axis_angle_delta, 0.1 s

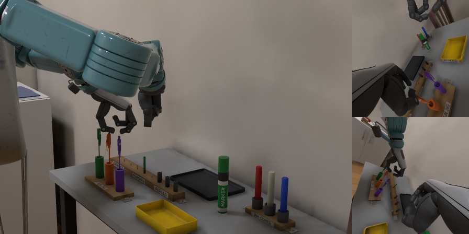R 410 -195 1008, 7 8 -99, 67 73 11, 5, tips 17 32 106, 18 62 108, 6 43 74. L 423 1 931, 0 0 -100, -88 47 0, 3, tips 17 -34 105, 18 -61 108, 6 -43 73. Base. Camera -284 -1341 1384, 54 80 -26, 83 -55 1

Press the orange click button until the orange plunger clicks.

right position: 0.0 0.0 0.0; gripper: 0.6; thumb: 0.0 0.0 0.1; index: 0.0 0.0 0.0; middle: 0.0 0.0 0.0
left position: -0.1 0.1 -1.1; rotation: 0.97 -0.01 0.22 0.1; gripper: 0.4; thumb: 0.0 0.1 0.2; index: 0.0 0.0 0.0; middle: 0.0 0.0 0.1
base: 0.0 0.0 0.0
